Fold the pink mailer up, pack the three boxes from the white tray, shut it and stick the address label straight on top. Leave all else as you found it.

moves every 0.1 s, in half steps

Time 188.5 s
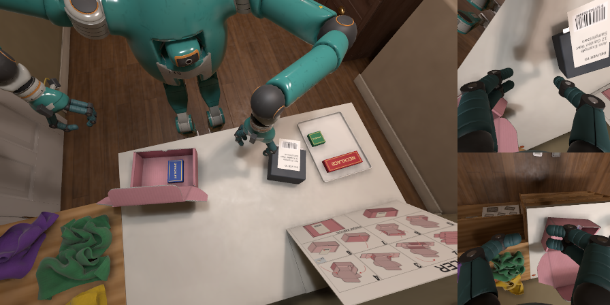C570 R389642324523597489594481529036t500473630i512526630m488526631e326571386 L526651313500600500583500445065t500542646i512459647m488459647e575598369

L605510536502538499500e556496572
L604508534500538500500
L604510534500538500500
L604510534499536498500
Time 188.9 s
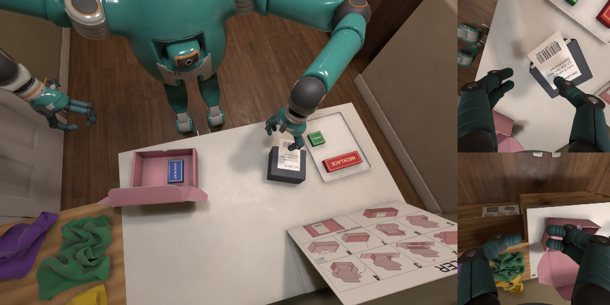C570 R389642324523597488594481529036t500473630i512526630m488526631e326571386 L549653320500600500564500423065t500542646i512459647m488459647e586597385

L602512535501534497500
L598514533502532499500
L595516532500528500500
L593516531500526500500
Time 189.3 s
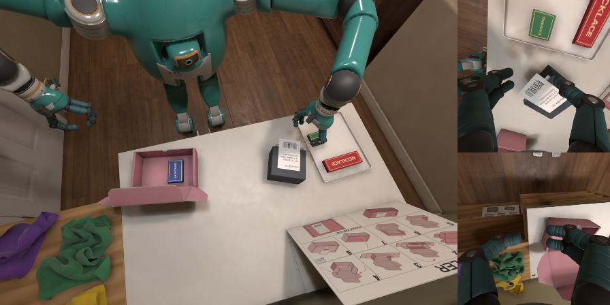C570 R389642324523597488594481529036t500473630i512526630m488526631e326571386 L571656328500600500544500410065t500542646i512459647m488459647e592596399

L586516528500524500500e510486545
L571514523499520498500
L552510518499514498500
L527506510
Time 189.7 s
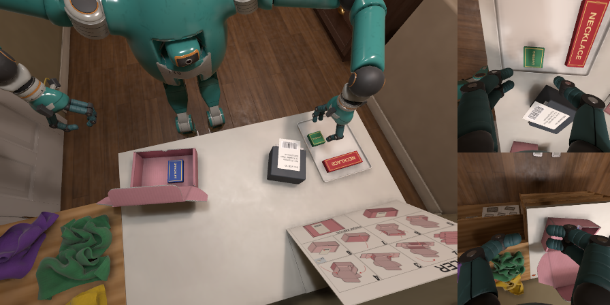C570 R389642324523597488594481529036t500473630i512526630m488526631e326571386 L587659333500600500530500405065t500542646i512459647m488459647e594594407

L508500502500502500500
hold
hold
L501514502
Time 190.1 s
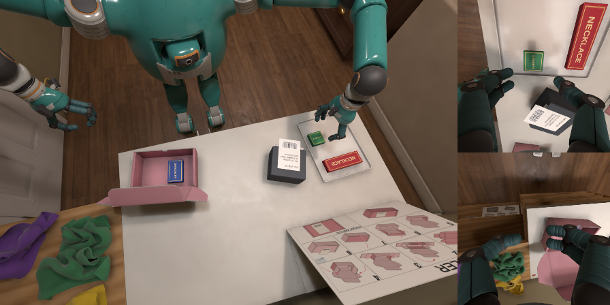C570 R389642324523597488594481529036t500473630i512526630m488526631e326571386 L588659333500600500529500404065t500542646i512459647m488459647e594593408

L504530502
L505552501
L508566502
L508568502500498500500
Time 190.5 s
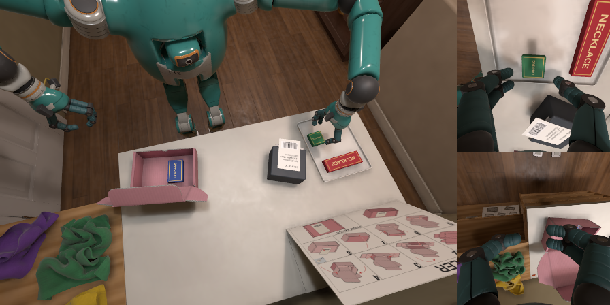C570 R389642324523597488594481529036t500473630i512526630m488526631e326571386 L589669334500600500529500404065t500542646i512459647m488459647e594597407

L505558501t500496500i500504500m500504500
L503546501t500488500i500512500m500512500
L501534502t500488500i500512500m500512500
L500522500t500496500i500503500m500503500
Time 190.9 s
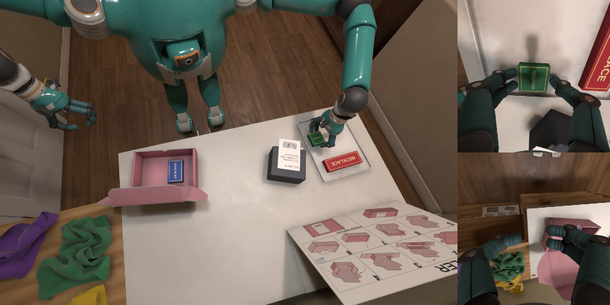C570 R389642324523597488594481529036t500473630i512526630m488526631e326571386 L590680334500600500530500405048t500533646i512468647m488468647e594601406

L500514500t500497499i500502500m500502500
Lt500492498i500505499m500505499
Lt500490497i500508498m500508498
Lt500491498
Lt500490498i500509499m500509499
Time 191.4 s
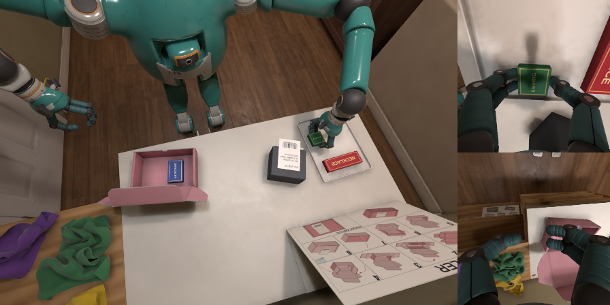C570 R389642324523597488594481529036t500473630i512526630m488526631e326571386 L590682334500600500530500405047t500532645i512468646m488468646e594602406

Li500508499m500508499
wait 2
L500490500
L500474500
L499454498
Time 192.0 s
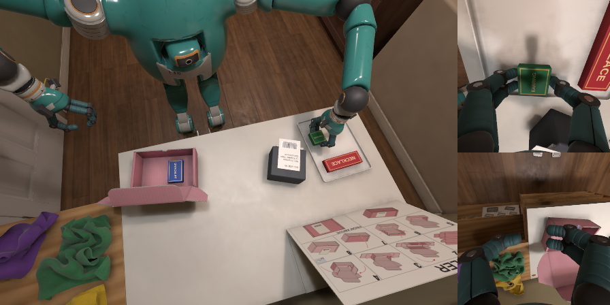C570 R389642324523597488594481529036t500473630i512526630m488526631e326571386 L590678334500600500530500405047t500532645i512468646m488468646e594601406

L495438499
L483426494e498468501
L468424489500502500500
L448424482500504500500
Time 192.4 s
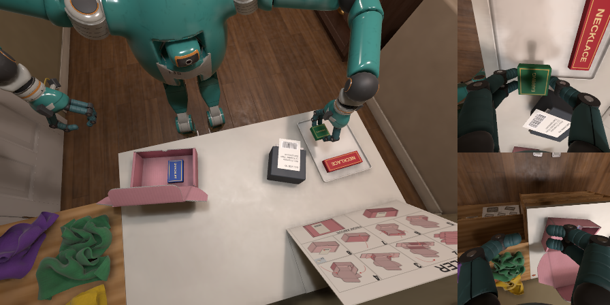C570 R389642324523597488594481529036t500473630i512526630m488526631e326571386 L585662332500600500529500404047t500532645i512468646m488468646e594595407

L433424477
L422436474502504499500
L413452470
L405472468501504502500
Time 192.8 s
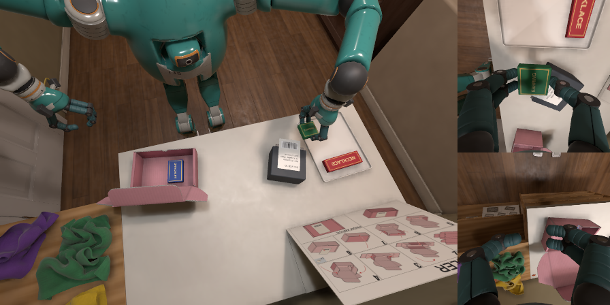C570 R389642324523597488594481529036t500473630i512526630m488526631e326571386 L567649326501600500527500404047t500532645i512468646m488468646e592594399

L399486466501506502500e477504437
L398496465500506500500e471506431
L395500464500506500500e465510428
L395502464501506502500e459512427
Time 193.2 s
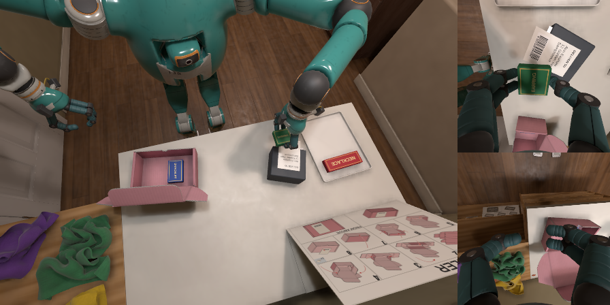C570 R389642324523597488594481529036t500473630i512526630m488526631e326571386 L544648319500600500522500403047t500532645i512468646m488468646e585595384

L395500464499506503500e452510426
L395502464498506501500e445510426
L395498464498506501500e440506429
L394502465500506500500e433506430
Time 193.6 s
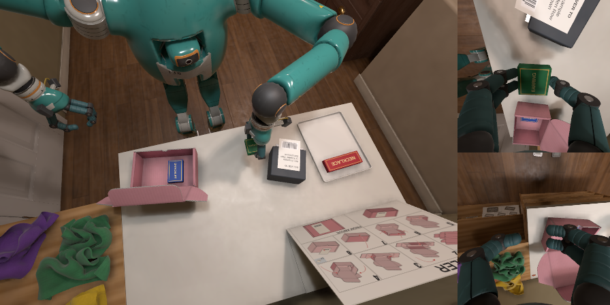C570 R389642324523597488594481529036t500473630i512526630m488526631e326571386 L521648311500600500518500402047t500532645i512468646m488468646e573597367

L395500464500506500500
L396500468500506500500
L395500471498506501500
L392500478498506501500
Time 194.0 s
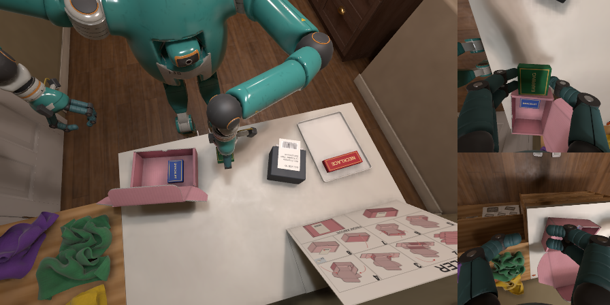C570 R389642324523597488594481529036t500473630i512526630m488526631e326571386 L497648304500600500513500401047t500532645i512468646m488468646e556598354

L390500483
L391500488500504500500e410492462
L390500490500506500500
L390500490
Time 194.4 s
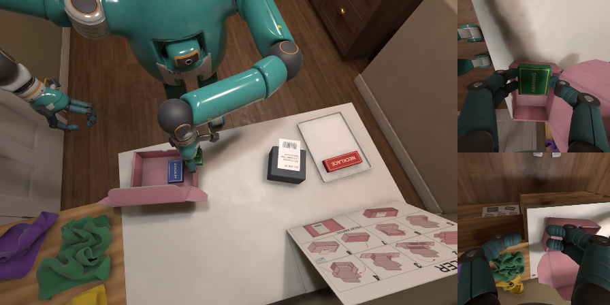C570 R389642324523597488594481529036t500473630i512526630m488526631e326571386 L473648302500600500510500400047t500532645i512468646m488468646e536598345

L392502489498504501500
L394508490498504501500
L400518491
L409530491500502500500
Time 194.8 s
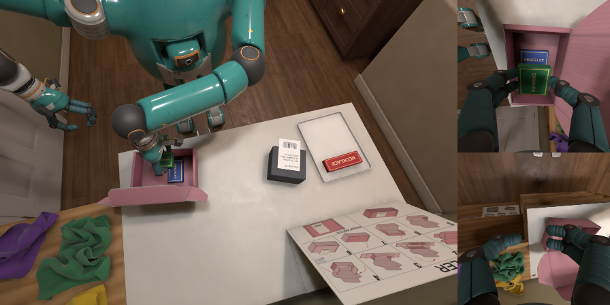C570 R389642324523597488594481529036t500473630i512526630m488526631e326571386 L450651300500600500508500400047t500532645i512468646m488468646e514598342

L421538491
L440532493
L460522495
L481512499
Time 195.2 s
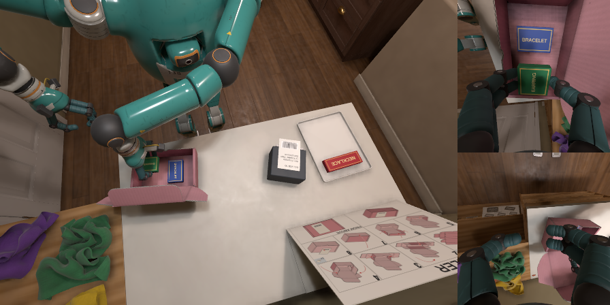C570 R389642324523597488594481529036t500473630i512526630m488526631e326571386 L439658298501600500507500400047t500532645i512468646m488468646e498601344

L496504500
hold
hold
L500514500
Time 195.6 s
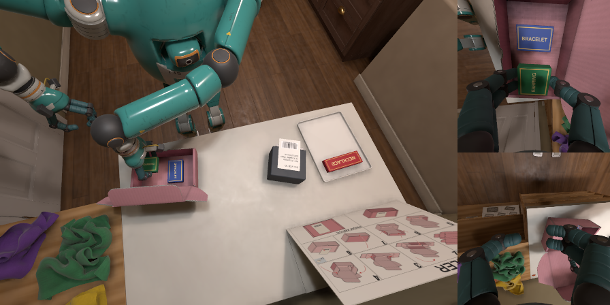C570 R389642324523597488594481529036t500473630i512526630m488526631e326571386 L439658298500600500507500400047t500532645i512468646m488468646e497602344

L499532498e500512500
L501556497e498524501
L501570497e497536502
L499574498e496540505
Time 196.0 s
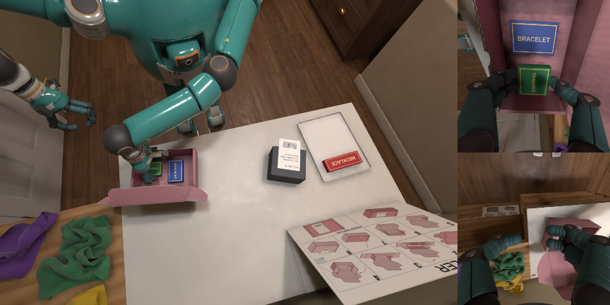C570 R389642324523597488594481529036t500473630i512526630m488526631e326571386 L438671298500600500507500400047t500532645i512468646m488468646e497607344

L500566500t500493499i500506499m500506499e494536506
L502548499t500498500i500502500m500502500e496526505
L500534500t500501500i500499500m500499500e496516505
L500520500t500502500i500498500m500498500
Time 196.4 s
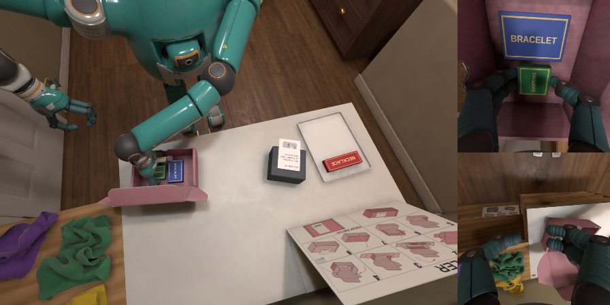C570 R389642324523597488594481529036t500473630i512526630m488526631e326571386 L439681298500600500507500400050t500534646i512467647m488467647e495613345

L500508500t500503500i500497500m500497500
Lt500503500i500496500m500496500
Lm500497500
hold
Lt500501500
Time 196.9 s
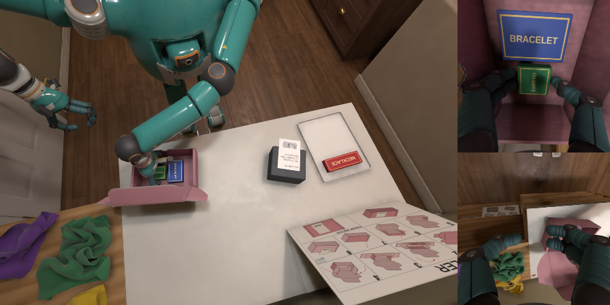C570 R389642324523597488594481529036t500473630i512526630m488526631e326571386 L439681298500600500507500400057t500537645i512463647m488464647e495614346

hold
hold
L500488500
L500474500
L500454500
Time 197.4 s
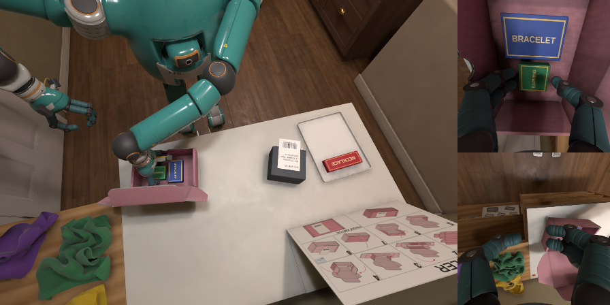C570 R389642324523597488594481529036t500473630i512526630m488526631e326571386 L439678298500600500507500400057t500538645i512463647m488464647e496612345

L500438500t500501500i500499500m500499500
L503422501500496500500
L508416502500492500500t500501500
L520420502500484500500m500499500
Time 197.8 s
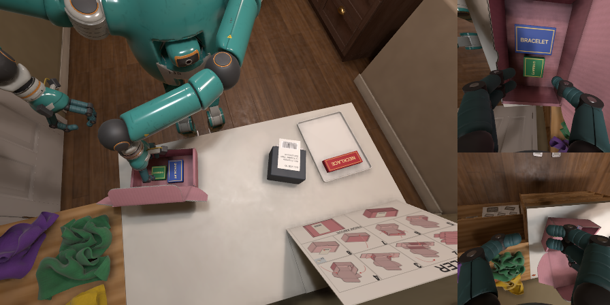C570 R389642324523597488594481529036t500473630i512526630m488526631e326571386 L440660298500600500511500401059t500538645i512463647m488463647e498604344

L531432505501476502500
L545450506501470502500e553470492
L554468505502464499500
L560484507502462499500
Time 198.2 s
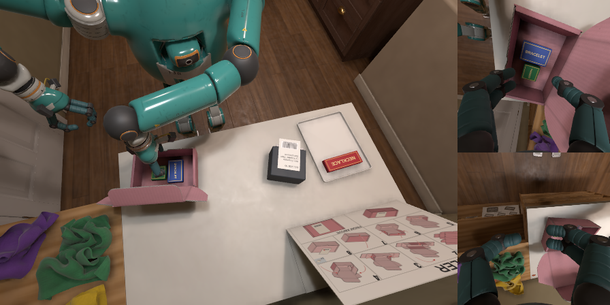C570 R389642324523597488594481529036t500473630i512526630m488526631e326571386 L450651299500600500535500406059t500539645i512463647m488463647e509598343

L561494506500462500500
L566498505500462500500
L566498505502464499500
L564498506502464499500
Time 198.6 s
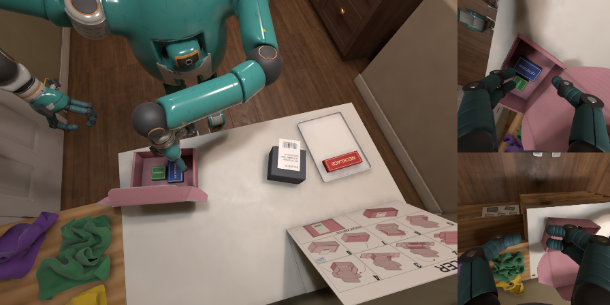C570 R389642324523597488594481529036t500473630i512526630m488526631e326571386 L465650301500600500560500420059t500539645i512463647m488463647e524598343

L561498506500462500500
L564498506500462500500e561496513
L564496506500464500500
L564496506501464502500
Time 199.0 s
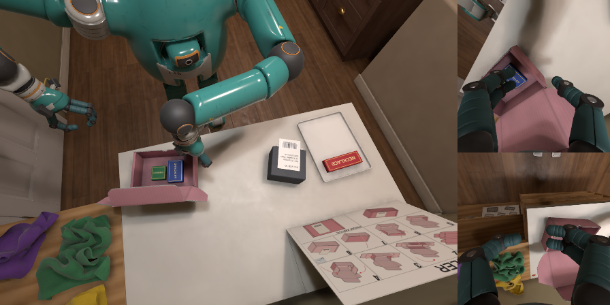C570 R389642324523597488594481529036t500473630i512526630m488526631e326571386 L479649302500600499580500441059t500539645i512463647m488463647e537598346

L564498506503462501500
L563498505502462499500
L563498505500462500500
L564498506500464500500
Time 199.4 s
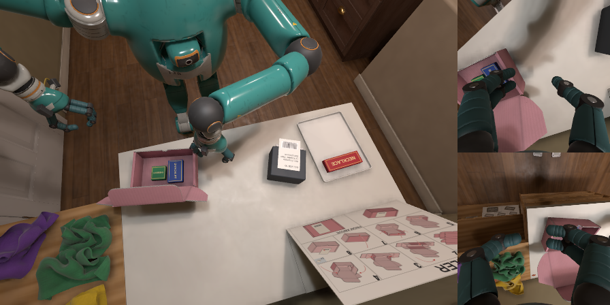C570 R389642324523597488594481529036t500473630i512526630m488526631e326571386 L493649303500600500594500466059t500539645i512463647m488463647e549599350

L567498507500464500500
L569498506502462499500e547492528
L572500504502462499500
L575500505500464500500
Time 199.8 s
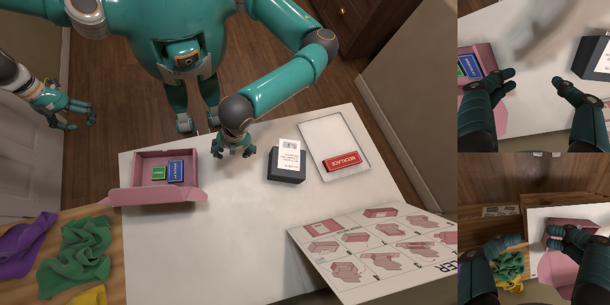C570 R389642324523597488594481529036t500473630i512526630m488526631e326571386 L508649304500600500600500494059t500539645i512463647m488462647e559598356

L577504506500464500500
L577502506500462500500
L577502506500462500500
L577502506500462500500
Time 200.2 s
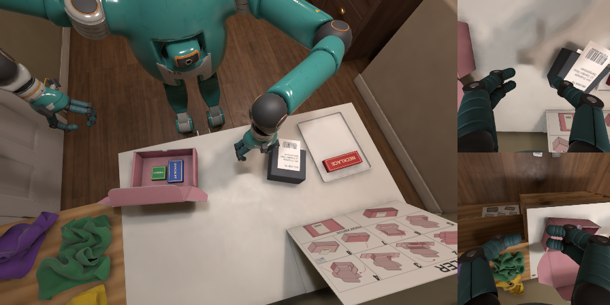C570 R389642324523597488594481529036t500473630i512526630m488526631e326571386 L525649306500600500597500523059t500539645i512463647m488462647e570598364

L576502504500464500500
L576502504500464500500e531492533
L576502504500462500500e528490532
L577502506502462499500
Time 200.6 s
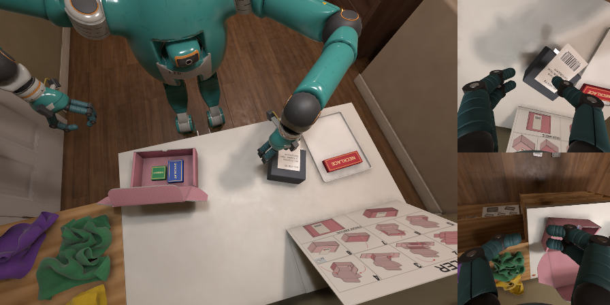C570 R389642324523597488594481529036t500473630i512526630m488526631e326571386 L542649307500600500587500550059t500539645i512463647m488462647e577597372

L577504506502462499500
L579504505500462500500
L577502506499464498500
L577502506499464498500
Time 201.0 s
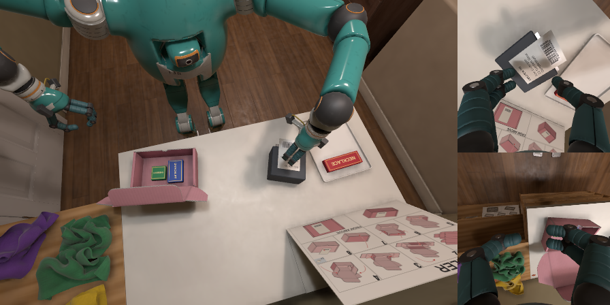C570 R389642324523597488594481529036t500473630i512526630m488526631e326571386 L560650308500600500569500572059t500539645i512463647m488462647e582597378

L576502504500462500500
L577502506500462500500
L577504506500464500500
L582508505500464500500e508494514
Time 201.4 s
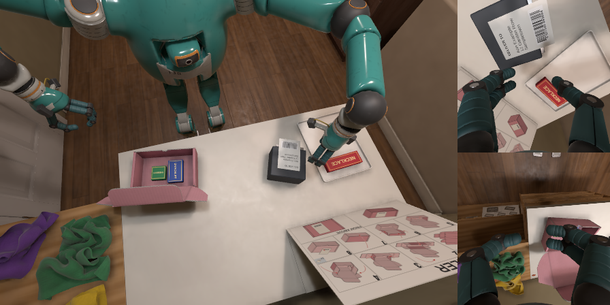C570 R389642324523597488594481529036t500473630i512526630m488526631e326571386 L577651309500600500546500589059t500539645i512463647m488462647e585597383

L586514505500462500500
L589518506499462498500
L592524506499464498500
L594524505500464500500
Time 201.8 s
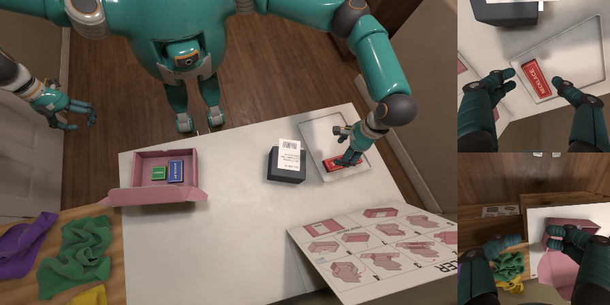C570 R389642324523597488594481529036t500473630i512526630m488526631e326571386 L597655310500600500519500598059t500539645i512463647m488462647e586598384

L589524506500466500500
L570520505499474498500
L549514504499480498500
L526506501
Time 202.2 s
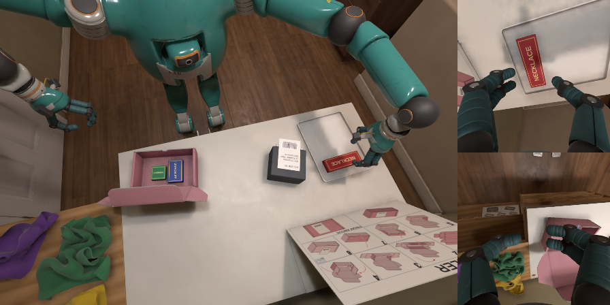C570 R389642324523597488594481529036t500473630i512526630m488526631e326571386 L611659311500600500500500600059t500539645i512463647m488462647e584601381

hold
L500500500502500499500
hold
hold
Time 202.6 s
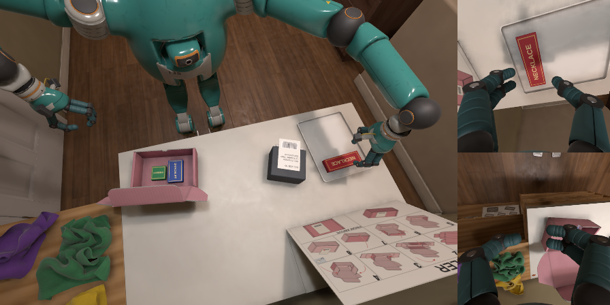C570 R389642324523597488594481529036t500473630i512526630m488526631e326571386 L611659311500600500500500600059t500539645i512463647m488462647e583601380

L500510500500494500500
L500522500500488500500
L497538499500478500500
L497550499500470500500
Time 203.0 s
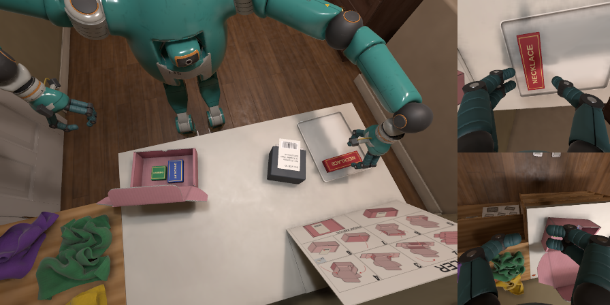C570 R389642324523597488594481529036t500473630i512526630m488526631e326571386 L611665311500600500487500599059t500539645i512463647m488462647e583603380

L498556501500470500500
L498554501500476500500e498518501
L498550501498484501500
L499542498498492501500t500496500i500504500m500504500
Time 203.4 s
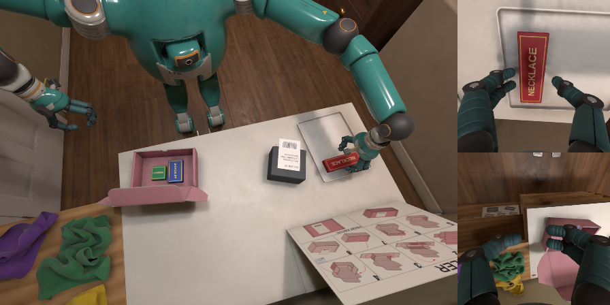C570 R389642324523597488594481529036t500473630i512526630m488526631e326571386 L610677311500600500472500596059t500539645i512463647m488463647e583608380

L500534500t500488500i500512500m500512500
L500524500t500488500i500512500m500512500
L500512500t500499500i500501500m500501500
L500506500t500495498i500503499m500503499
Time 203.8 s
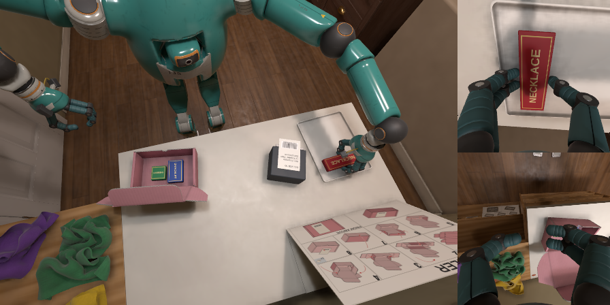C570 R389642324523597488594481529036t500473630i512526630m488526631e326571386 L610681311500600500471500596046t500532646i512469647m488469647e582611379

Lt500491497i500506498m500506498
Lt500490498
Lt500490498i500508499m500507499
Lm500507499
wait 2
L500490500
L500476500
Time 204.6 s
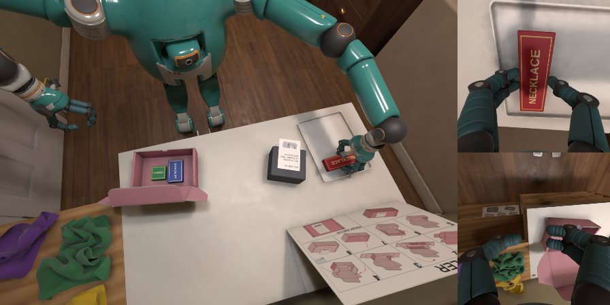C570 R389642324523597488594481529036t500473630i512526630m488526631e326571386 L610681311500600500471500596043t500530645i512470647m488470646e583611379

L500454500
L494436501
L478426499
L461426497
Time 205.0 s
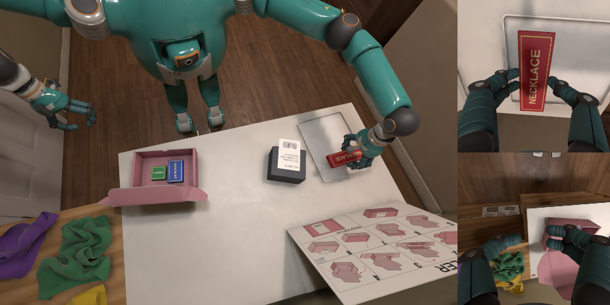C570 R389642324523597488594481529036t500473630i512526630m488526631e326571386 L609668311500600500471500596043t500530645i512470647m488470646e584605382

L441428495500502500500
L424430493502504499500e504462511
L414438495e501464506
L406450495501504502500
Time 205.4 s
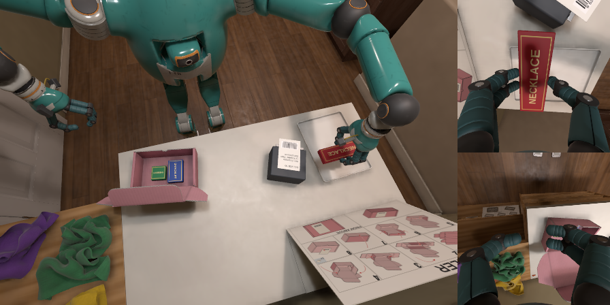C570 R389642324523597488594481529036t500473630i512526630m488526631e326571386 L593653310501600500473500596043t500530645i512470647m488470646e586597384

L401468493
L395484492501504502500
L391494492500506500500
L388498491500506500500
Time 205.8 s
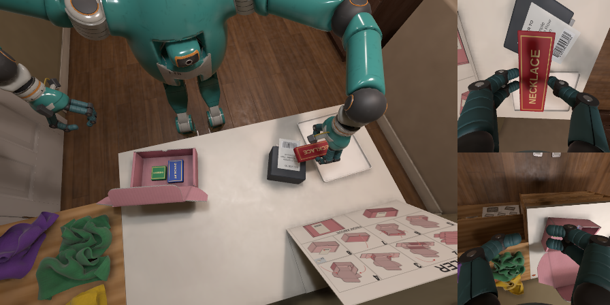C570 R389642324523597488594481529036t500473630i512526630m488526631e326571386 L570648309501600500477500597043t500530645i512470647m488470646e584596382

L388500491501506502500e479498468
L391500492501506502500
L391500492
L389500493500504500500
